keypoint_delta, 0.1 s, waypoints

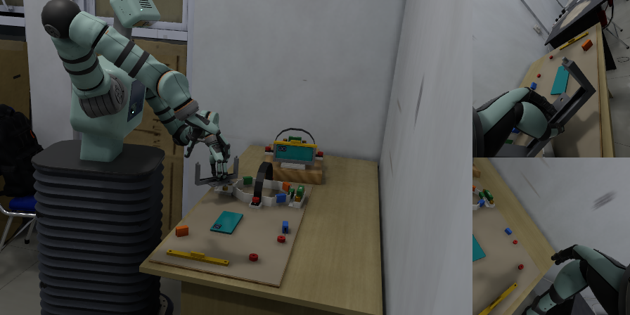R -52 378 1185, 0 100 0, 100 0 -7, 81, tips 13 -10 103, 18 89 104, 3 90 105. L -31 588 1603, 0 100 0, -55 0 84, 13, tips 13 -26 105, 17 -51 105, 3 -52 105. Base. Camera 685, 2 30 95, 100 -6 0

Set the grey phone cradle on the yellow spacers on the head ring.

R501501499500500499500500499 L500500498507501490492501511t501487496i500507498m500504499 B497525509
